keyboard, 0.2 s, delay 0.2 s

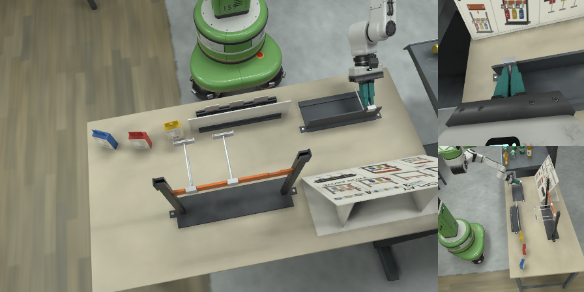R 458 1010 571, 15 60 -79, -98 0 -18, 8. Base. Camera 1842, -4 92 38, 100 5 0

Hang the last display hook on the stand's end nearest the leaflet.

> a14 r38 s5 x8
